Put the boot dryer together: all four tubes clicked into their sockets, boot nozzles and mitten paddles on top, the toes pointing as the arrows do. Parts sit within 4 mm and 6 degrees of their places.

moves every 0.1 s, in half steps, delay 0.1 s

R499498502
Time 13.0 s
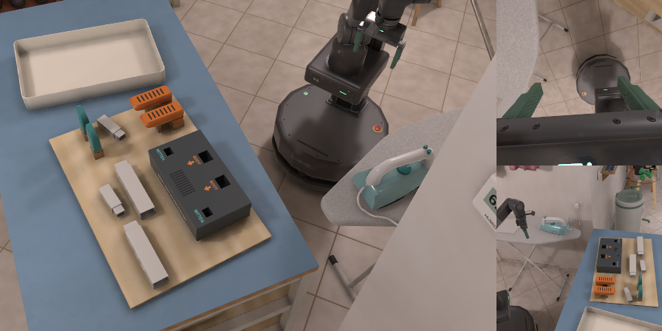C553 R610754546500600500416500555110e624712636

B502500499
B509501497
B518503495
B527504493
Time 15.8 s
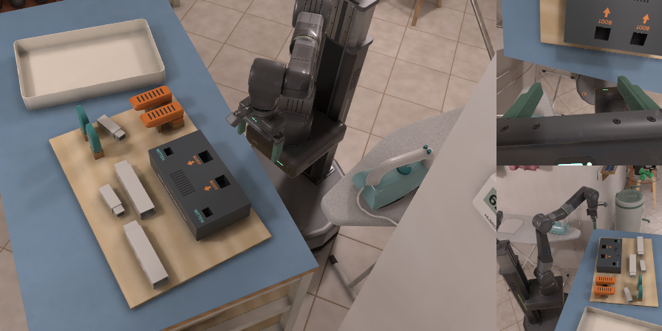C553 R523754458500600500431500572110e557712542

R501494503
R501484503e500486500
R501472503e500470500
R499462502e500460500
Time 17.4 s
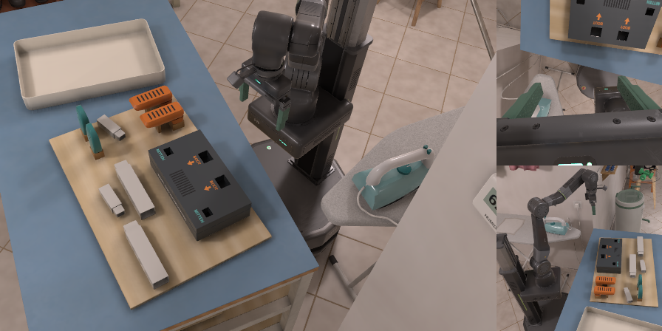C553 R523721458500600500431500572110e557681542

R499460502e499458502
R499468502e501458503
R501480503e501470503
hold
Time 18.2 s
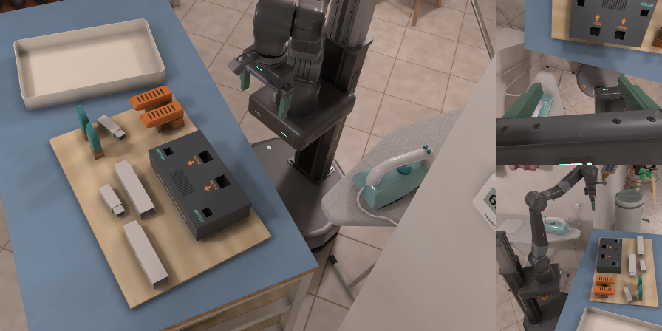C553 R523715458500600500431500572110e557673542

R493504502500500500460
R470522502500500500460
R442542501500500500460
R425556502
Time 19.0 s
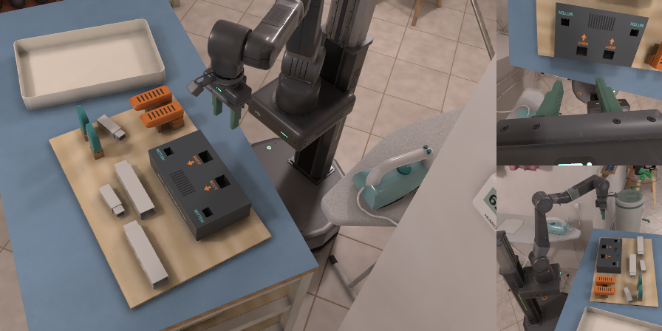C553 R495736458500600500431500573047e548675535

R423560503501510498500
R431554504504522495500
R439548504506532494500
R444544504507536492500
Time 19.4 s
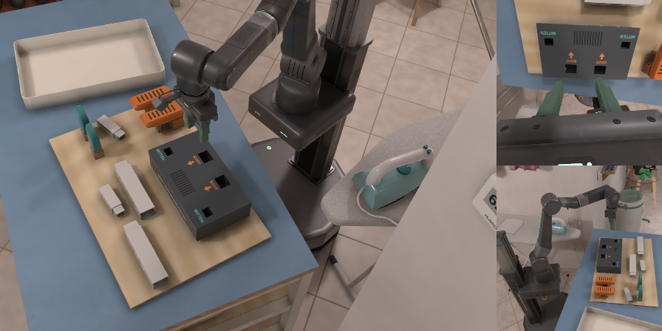C553 R480748459505600504446500584047e539680527

R448542503505536491500
R451540502503536491500
R453538503503536491500
R455538501503536491500
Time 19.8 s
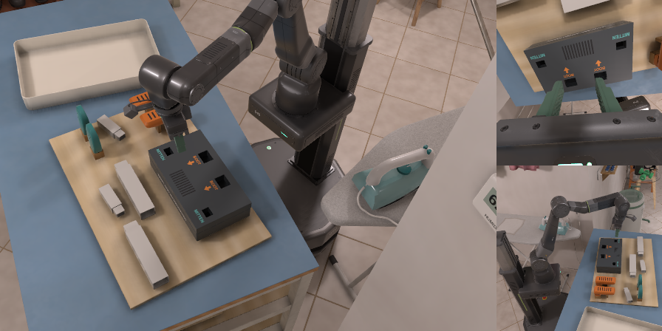C553 R469758459514599504471500596047e529686520

R455536501503536491500
R455536501501534490500
R455536501501534490500
R456534500499536489500
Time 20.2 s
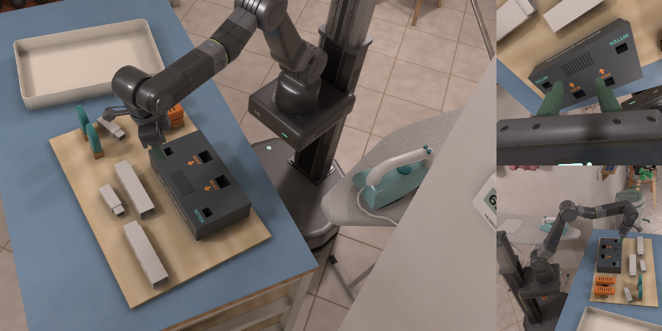C553 R460765459522598501495500600047e518693516

R458534500499536489500
R458536500499536491500
R456536498497536490500
R454534497495536490500
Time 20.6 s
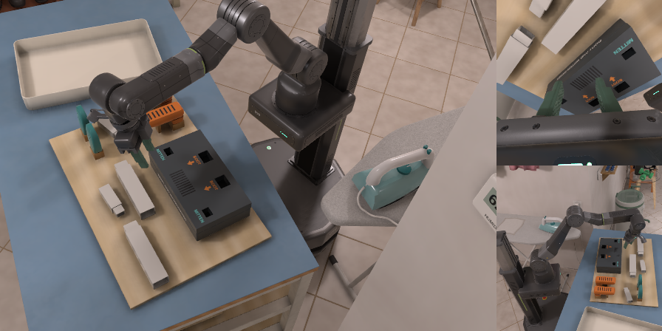C553 R449774458530595492526500597047e508700514

R454534499495534490500
R454536499497534490500
R454536497495536490500
R453538496494536492500
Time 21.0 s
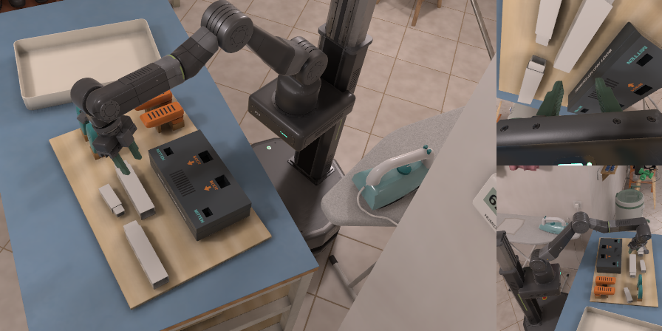C553 R439781457534592482548500588047e499708514

R450538498494536492500
R449542495492536491500
R449546495492534493500
R453548495491532495500
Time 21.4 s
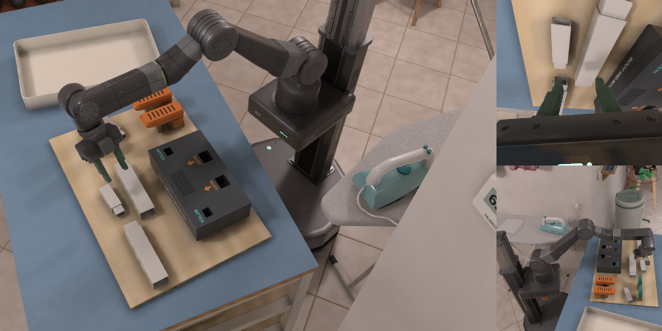C553 R427791456533589468570500571047e490716515

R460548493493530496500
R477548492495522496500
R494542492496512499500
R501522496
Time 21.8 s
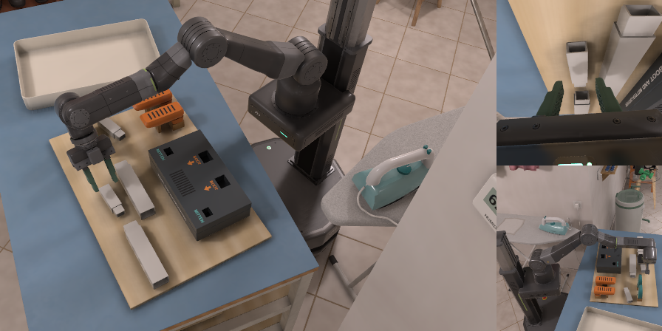C553 R421802454529587459581500559047e485722516

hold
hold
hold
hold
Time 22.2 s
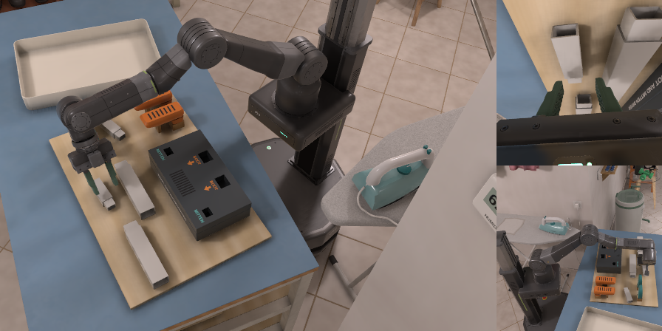C553 R421803454529587459581500558047e485722515

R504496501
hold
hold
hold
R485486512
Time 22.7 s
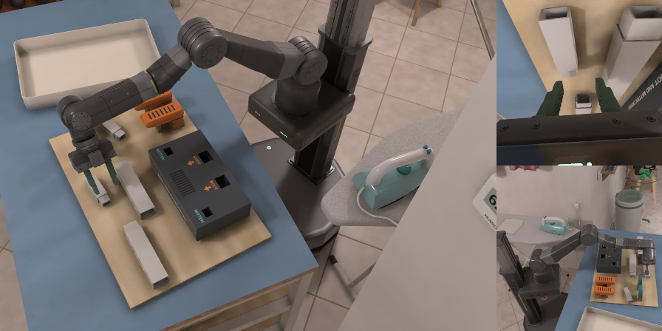C553 R422803454529587459581500558047e486721516

R468476525
R460478531500498500500
R462490525
R476510513501498498500
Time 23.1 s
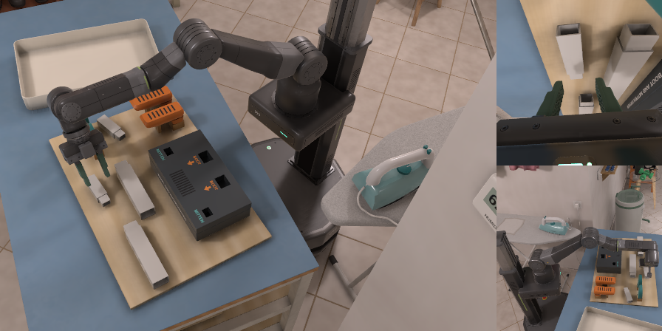C553 R413799460529587459581500559047e481726518

R496526501
R503520497
R504506499
hold
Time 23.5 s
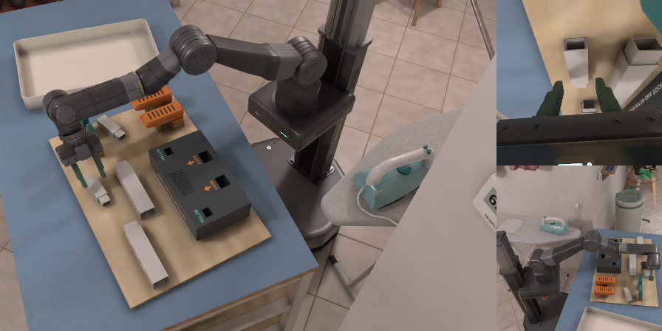C553 R413803460530586460580500560047e479729517

hold
R503510497499500502500
R506524494499498502500
R509532492
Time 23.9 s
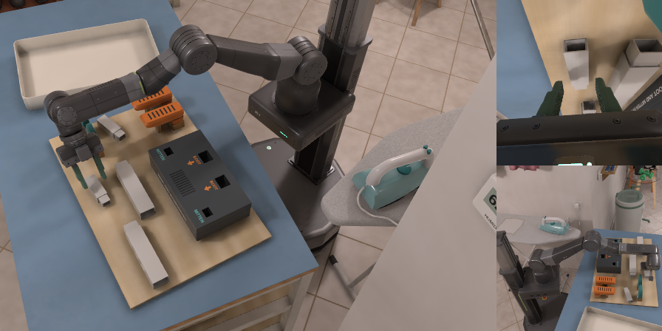C553 R413806459530586460580500560047e479730517

R507530492
R506526494
R506522496
R505516498
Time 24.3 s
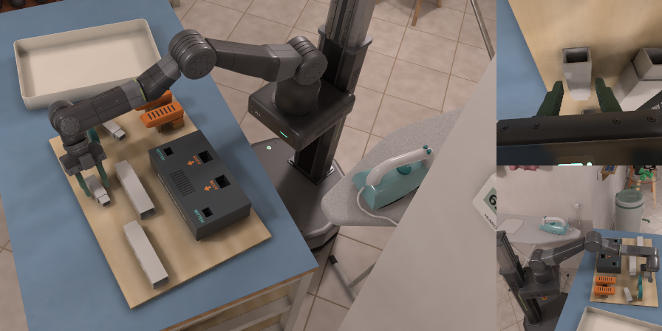C553 R414812457530587460580500560047e479732515

R504508499
hold
hold
R502498501500500500460
R502498501500500500460
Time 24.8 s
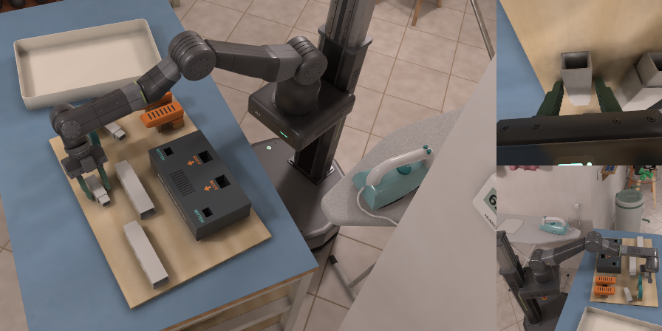C553 R414813457530586460580500560046e479732515

R502498501500500500460
R502498501499500502464
R502492501
R502468501504498501500
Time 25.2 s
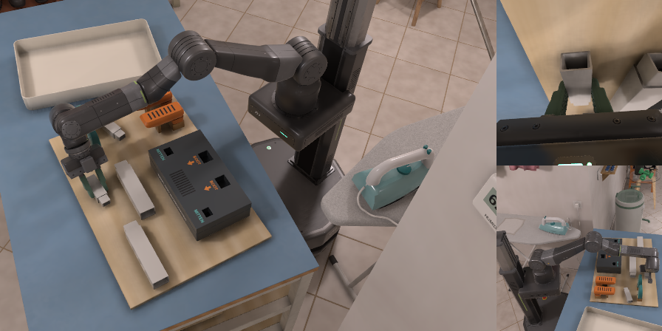C553 R414812457530587460580501561031e479732515

R504444501507494504500
R509432503511486510500
R516430503516478516500
R519432500519476517500
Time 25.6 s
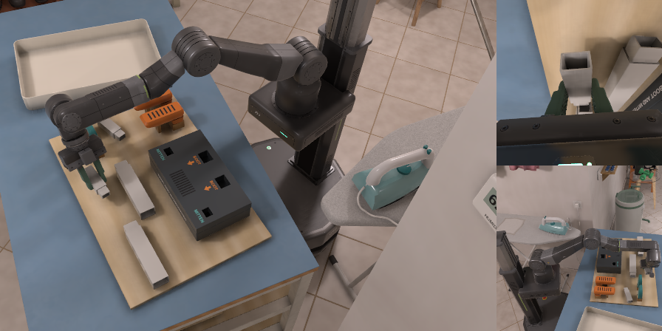C553 R416798458526593472571501570031e483726514

R521436501519476519500
R526446498518476521500
R535452497516476520500
R542462495516474520500
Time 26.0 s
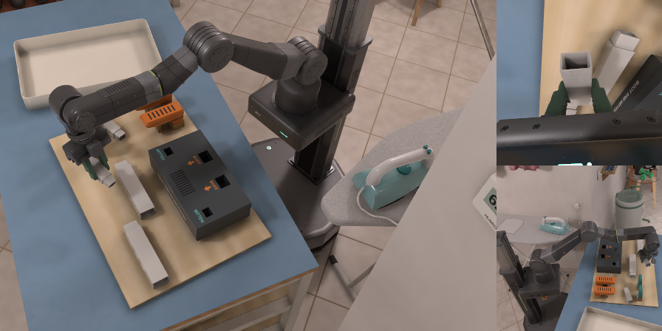C553 R421787457516598487559501581031e492718510

R547470493516474522500
R548480491513476524500
R548486491513476524500
R550490490511476523500
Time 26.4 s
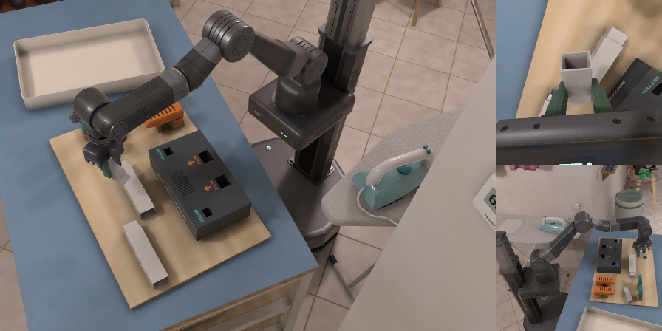C553 R432782455498600501540500592031e505707509

R551492488511476525500
R548492489508476526500
R546494488506476525500
R546496488506476525500
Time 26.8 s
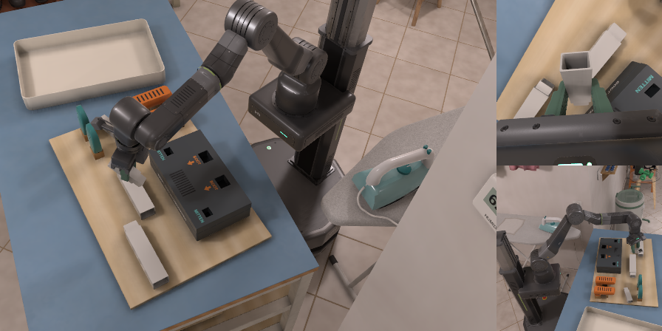C553 R443781452478597505522500598031e519697510

R549498487506476525500
R549496487504476527500
R547496487502476526500
R547496487502476526500
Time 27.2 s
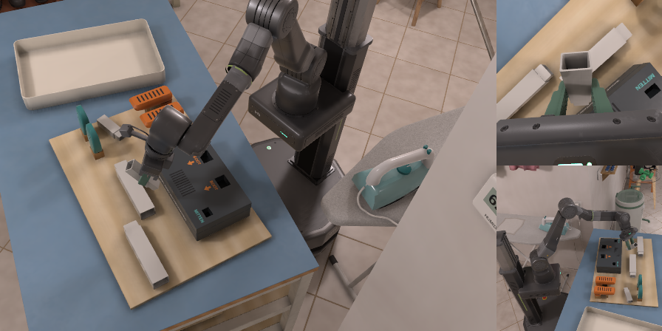C553 R453781449458591501503500600031e530690512

R548496485500476525500
R548494483497476527500
R549494485497476527500
R552494484495474526500
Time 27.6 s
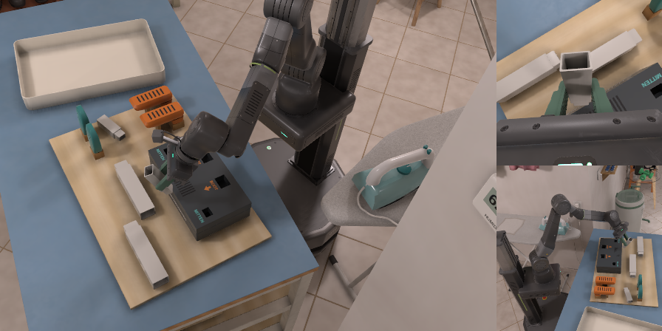C553 R463780445443582493487500599031e539686515

R553494482495474526500
R553494480493476525500
R555496481492476525500
R560496480492476525500
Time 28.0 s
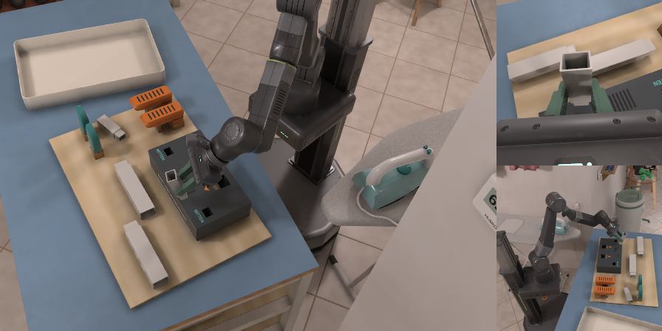C553 R475779440431568477468500595031e545683519

R562496481490476524500
R560500478490476522500
R555506481489478520500
R541518486491482514500
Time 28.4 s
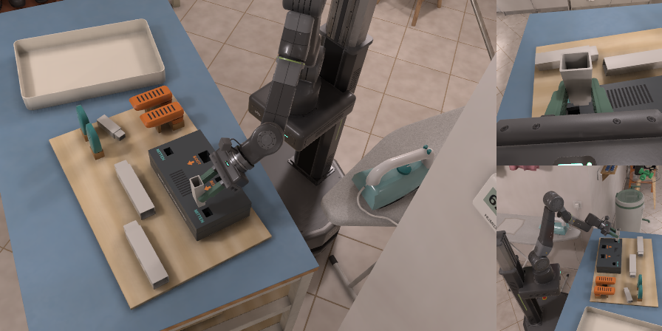C553 R490781435426553458451500587031e547682519

R523526493495488509500
R508518496
R500506500
R499498502
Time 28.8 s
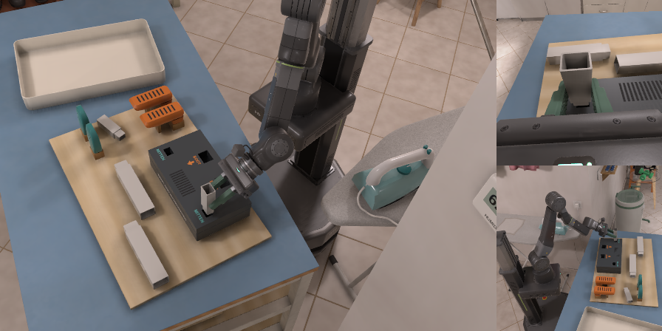C553 R492784434426550455448500585031e546684516

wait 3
R499498504
R496498505
hold
hold
